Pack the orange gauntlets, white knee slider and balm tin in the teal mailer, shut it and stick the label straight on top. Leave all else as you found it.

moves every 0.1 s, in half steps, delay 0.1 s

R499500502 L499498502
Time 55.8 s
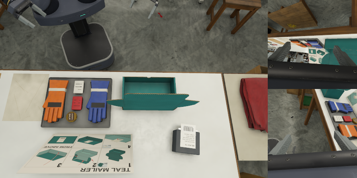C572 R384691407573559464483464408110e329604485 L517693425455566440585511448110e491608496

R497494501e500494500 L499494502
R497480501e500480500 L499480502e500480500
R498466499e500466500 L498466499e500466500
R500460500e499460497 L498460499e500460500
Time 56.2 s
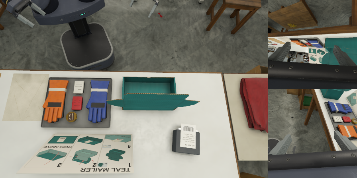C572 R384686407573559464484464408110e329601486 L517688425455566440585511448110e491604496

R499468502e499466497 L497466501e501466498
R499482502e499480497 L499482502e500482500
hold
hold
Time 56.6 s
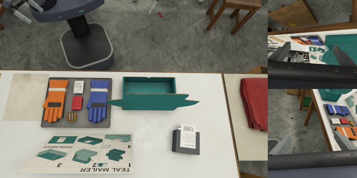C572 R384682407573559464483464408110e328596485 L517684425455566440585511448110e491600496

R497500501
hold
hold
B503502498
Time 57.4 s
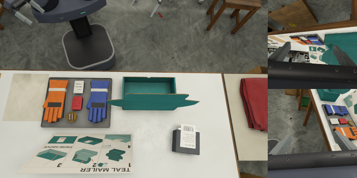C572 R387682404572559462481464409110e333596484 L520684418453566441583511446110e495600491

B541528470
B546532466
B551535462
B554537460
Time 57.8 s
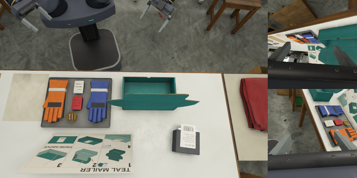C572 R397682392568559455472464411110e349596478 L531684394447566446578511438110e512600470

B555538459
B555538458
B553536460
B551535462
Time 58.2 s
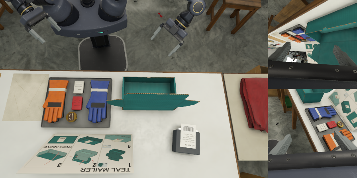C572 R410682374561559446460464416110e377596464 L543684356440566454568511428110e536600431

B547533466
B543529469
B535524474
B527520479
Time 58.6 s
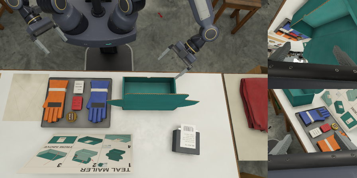C572 R416682361556559441453464419110e389596455 L548684332436566459562511422110e546600411

B518514485
B510507492
hold
hold
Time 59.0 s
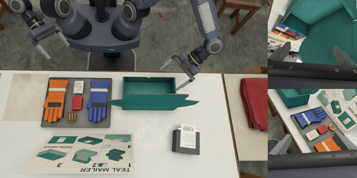C572 R419682356553559439450464421110e397596449 L549684322435566462559511420110e551600398

hold
hold
hold
hold
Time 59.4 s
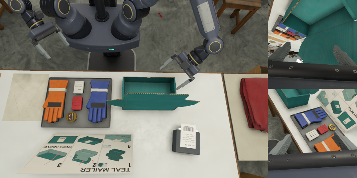C572 R418682356554559439450464421110e397596449 L548684322435566462559511420110e551600397

hold
R499500466503506496470 L461502503492512499486
R500500427507514495500 L421506501486524496500
R499504415509516493500 L399508498482530496500
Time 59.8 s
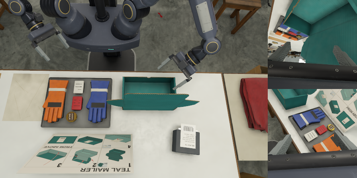C572 R418682348552559438445467423110e391594441 L540685322433564464552506415110e550599398

R497504419507518491500 L395508500482530496500
R492506426507518491500 L393506500482530496500
R491506434507518493500 L391506497482530496500
R488506442505518493500 L392506495482530496500
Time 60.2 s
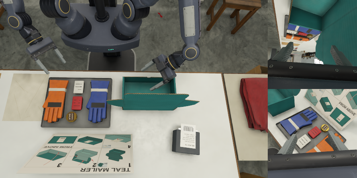C572 R418684333548560436435475428080e385592427 L520687321428563471533494406096e549599397

R487508448505518493500 L392506495482528496500
R484510451507518493500 L392506495482528496500
R484508455507518493500 L390506493484528496500
R481510463507516493500 L392506491484528498500
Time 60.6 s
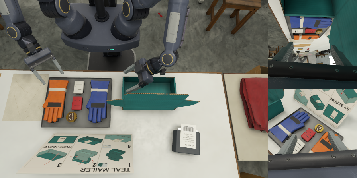C572 R415686321542561433425483436080e381593415 L496689320425562479511481403096e548600391

R480512467507516493500 L394506492482528498500
R480512471507516493500 L392506489482528496500
R479512475507516493500 L395506488482528496500
R477516477507518493500 L395508488482528496500
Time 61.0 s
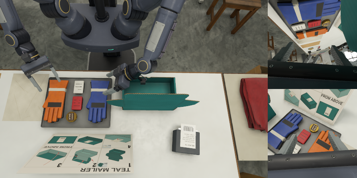C572 R410689313537563432416491446080e379594405 L469691317423563489487467406096e544604376

R477516479507518493500 L393508487482528496500
R476518483507518493500 L393508485482528498500
R474518486507518491500 L395508486482530498500
R475520491507518491500 L399510484482530496500
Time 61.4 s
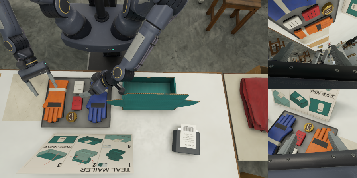C572 R405693309532565431410498456080e378595401 L448693313423564497468457415096e536608365

R477520493507518493500 L403512485480530495500
R477520493509518493500 L409514484480530495500
R478522495509520491500 L413514484480532495500
R478524499509520491500 L420514483480532495500
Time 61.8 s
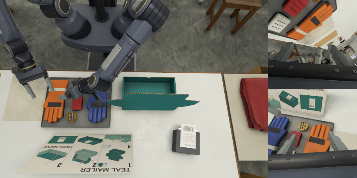C572 R400698307527568431405507469080e377597396 L427696309426567506448449432096e521614353

R480524501507518493500 L427516484480532495500
R484522502507518493500 L442516484480530497500
R486522502509520491500 L450518485482530498500
R488524502509520491500 L457518486482530496500
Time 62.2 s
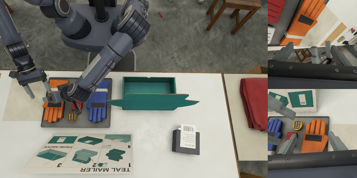C572 R396703306521570432402514484080e377598392 L412699305431571514432442455096e506622346

R490524503509518493500 L468520486480530495500
R494524503507518493500 L480522485480532497500
R495522503507518493500 L491522489482530498500
R497512504505512497500 L499514494488518498500
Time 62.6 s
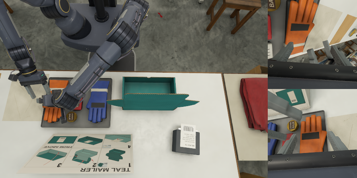C572 R393710307516574434402522501080e379599386 L405705302438576520422440484096e495633341

R500502502
R502498502500500500500
hold
hold
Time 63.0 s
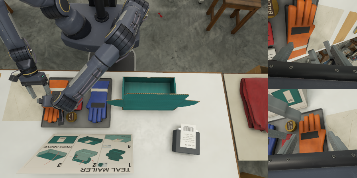C572 R393711307515574435403522503080e380599385 L405706301438576520421440487096e494633341

hold
hold
R504496503 L503496505
R506496503
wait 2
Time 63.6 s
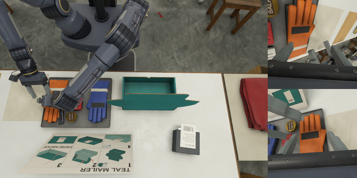C572 R393710307515574435403522503080e380599385 L405705302438576520421440487096e494633341

L502498502
hold
R504518503 L504516503
R506550503 L506552503
R504566503 L506568503
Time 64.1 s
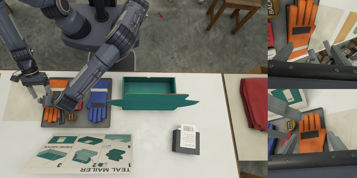C572 R394713307515574435403522503080e381600383 L406708302438576520421440487096e494633341

R502562502 L504562501500498500500
R502544502 L502544502
R501530504 L501530504
R502520502 L502520502
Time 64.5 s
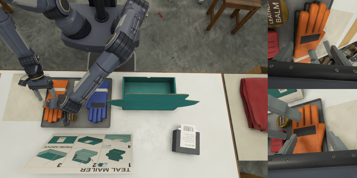C572 R394726307515574435403522503080e384606370 L406721302438576520421440486096e494640338

R502510502 L500510502
R508504501 L496504501
R512500502 L492500503
R514498502 L490498503
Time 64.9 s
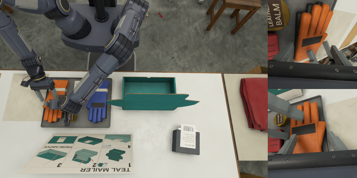C572 R395728307515574435403522503080e385609366 L405723302438576520421440486096e493642337

R514498502 L488498502
R516496502 L488496502
R516494502 L488492502
R514484502 L488484502499500504500
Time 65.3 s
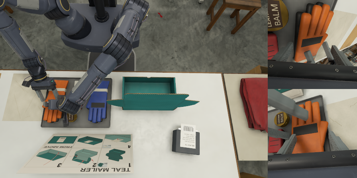C572 R395728307514574435402521504082e387608365 L405723302440578520420442486098e491642337

R512472502 L487470504
R514456502 L489454505
R514440502 L489438505
R514426502 L489426505
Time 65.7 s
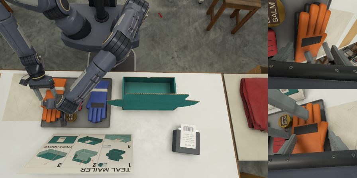C572 R395721307513575435402521504082e386605370 L405717301441578520419442487098e491639339

R514422500 L489422507
R514422500 L489420507
R514430500499496496500 L489428507
R512450498 L489448507
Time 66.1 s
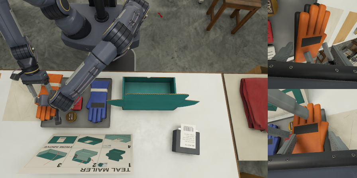C572 R395706308513575435402521504082e383597387 L404701301441578520419442487098e492632342

R512474498
L491490505
hold
hold
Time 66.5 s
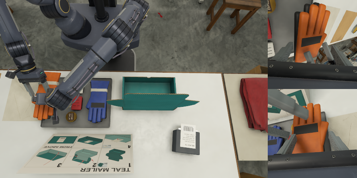C572 R395702307514575435402522504082e378597394 L404697301441578520420442487098e492629344

R533486507498494498500 L510486514501496504500
R553478513498492498500 L531480522502492502500e545468510
R568482517496488497500 L547482527502488502500
R578492521496486497500 L555492530502484502500
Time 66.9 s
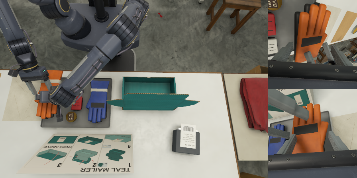C572 R401699309516575436402522501082e380596396 L410695304441579518419443484098e497626345

R586498524498484498500 L564498535502482500500
R595498529498480498500 L571496540502478498500
R599498532498478498500 L575496542503476496500
R601498532498476498500 L577498543505474497500
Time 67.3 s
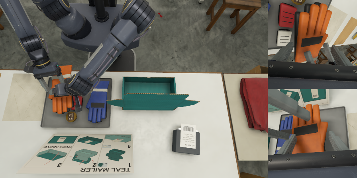C572 R419699315524575438403521488082e390592396 L429695312442581510420447470098e513612355

R601498532499474496500 L577500541505470497500
R601498532499474496500 L575500540505470495500
R603498532497472495500 L577500541507468495500
R605496530497470495500 L579500539506466497500
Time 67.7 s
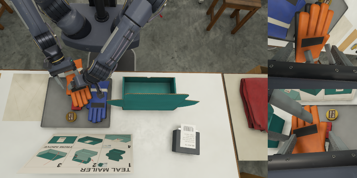C572 R438699321535574442407521471083e397591394 L448696321447585501426454451098e523602368

R605496528499470496500 L578500535506466497500
R607498529499468496500 L580500533507464495500
R607498527499466496500 L581500529507464495500
R606496524499468496500 L577500525506464497500
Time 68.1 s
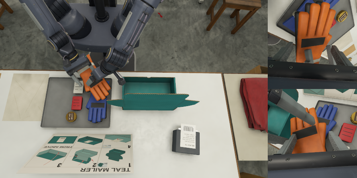C572 R456699325545573449414521454083e402591391 L464697327452588494436461434098e528597378

R608496521499468496500 L580500521508464499500
R608498519501468496500 L580500517508464499500
R605498514501468494500 L579500511508464499500
R608498511501468494500 L580500505508464499500
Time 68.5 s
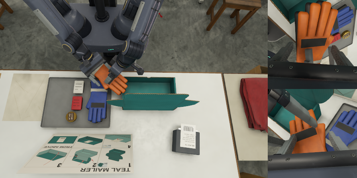C572 R477699327555573459426521436083e407594384 L483698333458590490453469417099e534594391

R608498505501470494500 L579500497508464499500
R607498500501470496500 L580500491508466499500
R606496494501472496500 L579500482506468501500
R602496490501474494500 L578498476506468503500
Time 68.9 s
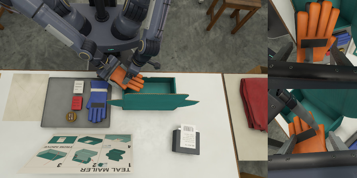C572 R501699325563573473443521421083e407606362 L504699333463592488477478405099e538593398

R597496485501476494500e511582417 L575498470504472503500
R593496480501478496500 L574498462504474501500
R586496477503482496500 L566498459502478500500
R576498476503484496500 L558496457500482502500
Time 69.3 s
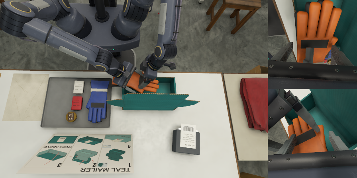C572 R519699318567572483455521413082e411624346 L521700327466593487494484401098e539595395

R561498480503488496500 L546496458500486502500
R553496483503492496500 L540496461500488502500
R547496484503492496500 L533496464498490502500
R538498489 L527494467496492501500
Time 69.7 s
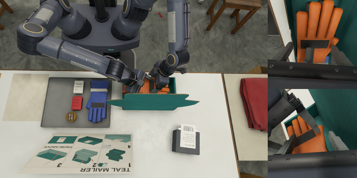C572 R529699312569571487461521411082e416633341 L530700321466593487501487401098e540596390

R522498499502496498500 L511494477496494501500
L500494488
R504498515
hold
R504500515 L495496491
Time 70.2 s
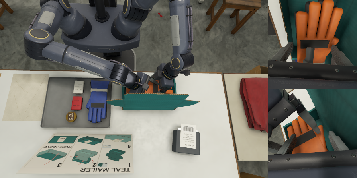C572 R533699309569571488463521410082e419638339 L534700318466593487503487401098e540598387

R505510511502500498500 L495506489
R505522509 L496518485496500501500
R505540509 L496536487
R505554511 L495550489
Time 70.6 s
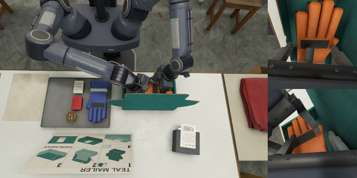C572 R533704308570571487462521410082e420641338 L534705317466593487502487401098e541599383

R504568515 L493562491
R502578514 L493572491
R502570514 L495566491
R504556515 L495550493
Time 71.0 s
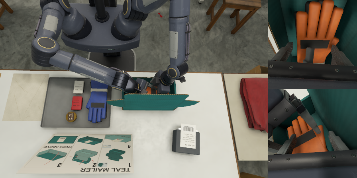C572 R533717308570571488462521410082e422646336 L534719317466593487502487401098e543604376

R504542515 L495536493
R504530515 L495524491
R504518515e508504501 L495512491
R502510514e510500501 L495506493
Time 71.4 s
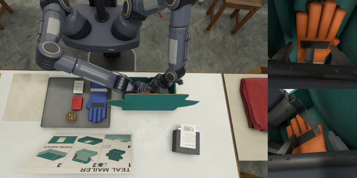C572 R533726308570571488462521410082e423651335 L534727317466593487502487401098e545608370

R503504508e504508499 L494500497
R504502503e501516496 L496496501
R502500500e499516496 L495494503
R500494500e498508498 L497494504
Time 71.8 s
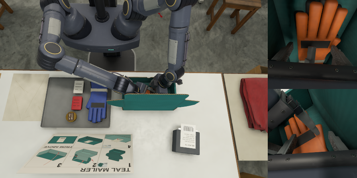C572 R534727308570571488463522410080e424652335 L533728317466593486502486401096e545609370

R498484500500502500500e496500499 L497486504
R498472500e496490501 L497472504
R498454500e494482503 L497454504
R500434502e491470507 L500436502
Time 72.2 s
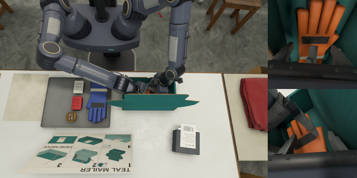C572 R534723308570571488462522410080e424651335 L533724318466593485503485401096e545607372

R497422506e488462511 L497422504
R499418510e490458513 L497416508
R498420512e490460513 L498420512
R498432514e492466513 L500434514
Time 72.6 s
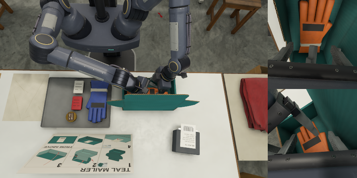C572 R534705309570571488462522410080e421641338 L533705319466593485503485401096e541598385

R498460512e497480508 L498460512
R499486506e500496502
Re500504498 L498498502
hold
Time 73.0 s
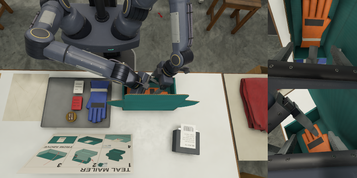C572 R534700310570571488462522410080e420638339 L533700320466593485503485401096e541597389

hold
L498498502
hold
R496498501 L496498501
L494498501
R496498501
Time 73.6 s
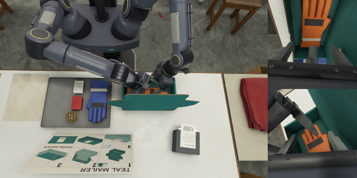C572 R533700310570571488462522410080e420638339 L533700320466593485503485401096e540597389

hold
hold
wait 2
B499502500
B499504500
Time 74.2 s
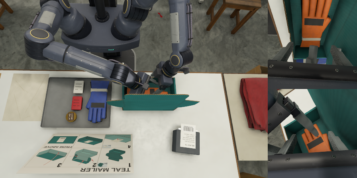C572 R533700310570571488462522410080e420638339 L533700320466593485503485401096e540597389

R499498504 B499505500
B498505500
B497506500
B497508500
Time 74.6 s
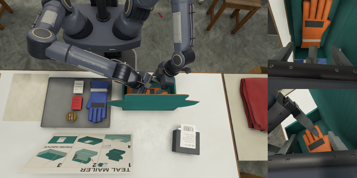C572 R536700311570571488462522410080e422638339 L535700321466593485503485401096e542597390

B497509500
B497509500
B497510500
L498498502 B497510500
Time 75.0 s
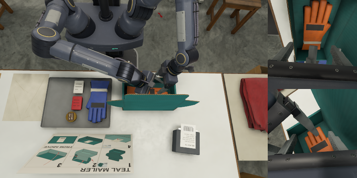C572 R540700312570571488462522410080e425638340 L539700322466593485503485401096e546597391

B497510500
B497509500
B496509500
B497509500
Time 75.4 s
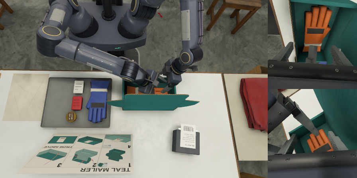C572 R544700313570571488462522410080e429638342 L543700323466593485503485401096e550597392

B497508500
B498507500
B498506500
B498505500
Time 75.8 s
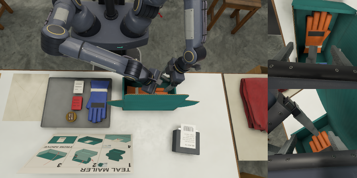C572 R547699315570571488462522410080e433638343 L547700325466593485503485401096e554597393

B499503500
B500502500
B500502500
B498507500
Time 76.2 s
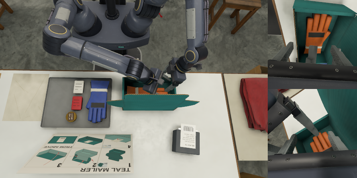C572 R548700315570571488462522410080e435638343 L548700325466593485503485401096e556597394

B494518500
B490530500
B486541500
B483549500
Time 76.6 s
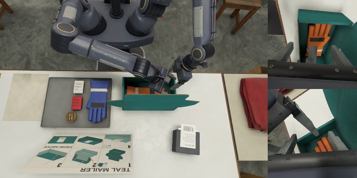C572 R558699318570571488462522410080e442638346 L557700328466593485503485401096e563597396

B482555500
B481559500
B481558501
B481554501
